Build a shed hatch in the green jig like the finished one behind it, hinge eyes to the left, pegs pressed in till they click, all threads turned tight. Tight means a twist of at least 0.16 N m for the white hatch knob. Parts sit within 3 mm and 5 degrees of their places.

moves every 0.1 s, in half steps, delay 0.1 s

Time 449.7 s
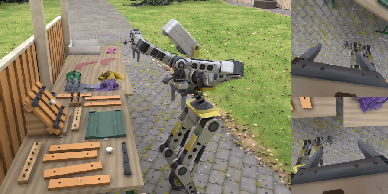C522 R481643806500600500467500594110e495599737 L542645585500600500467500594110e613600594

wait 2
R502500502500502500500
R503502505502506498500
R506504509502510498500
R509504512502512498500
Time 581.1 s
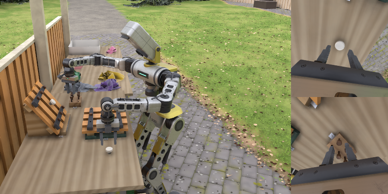C522 R369681715500600500407500537034e407636776 L454691564500600500599500515055e523642583

R497530497
R498530498
R500522498
R500514500
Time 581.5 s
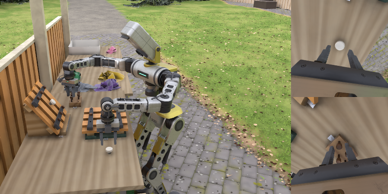C522 R369687714500600500407500537034e407638776 L453691564500600500599500515055e523642583

R500506500
hold
R500500500
R500500500500500500466
hold
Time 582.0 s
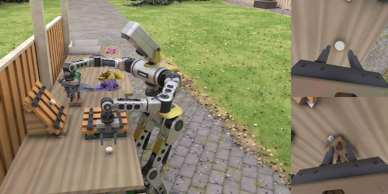C522 R369688714500600500407500537034e407638776 L454691564500600500599500515055e523642583

hold
hold
R500492500
R500472500
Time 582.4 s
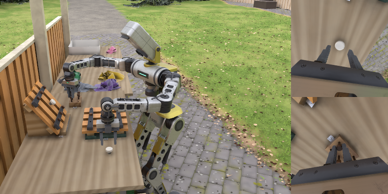C522 R369688714500600500407500537018e407638776 L453691564500600500599500515055e523642583

R504454491
R517446467
R532452442
R543468425
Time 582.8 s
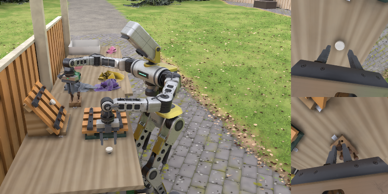C522 R373677707500600500407500537018e405635771 L454691564500600500599500515055e523642583

R545480416e481486441
R546484414e481488434
R548486413e485490432
R548488413e489490431
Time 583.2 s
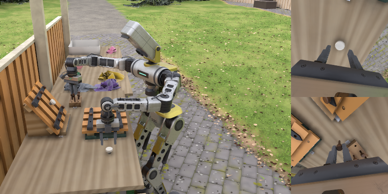C522 R383673688500600500407500537018e401633757 L453691564500600500599500515055e523642583

R546486414e492490426
R546484414e496486419
R548486413
R548484413
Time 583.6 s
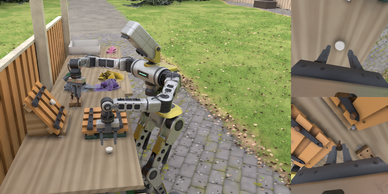C522 R393670669500600500407500537018e400630739 L454691564500600500599500515055e523642583

R546484414
R546486414
R546486414
R548490413e531482417
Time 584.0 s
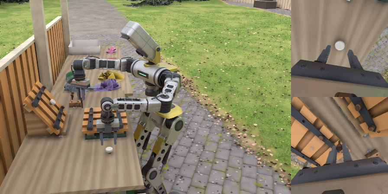C522 R404667650500600500407500537018e404628720 L453691564500600500599500515055e523642583

R548494413
R548498413
R545502416
R540508423
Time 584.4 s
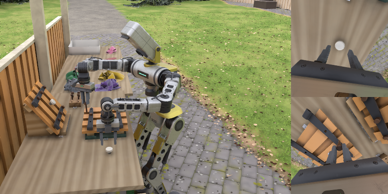C522 R414666630500600500407500537018e413625701 L453691564500600500599500515055e523642583

R535516437
R523524456
R513524475
hold
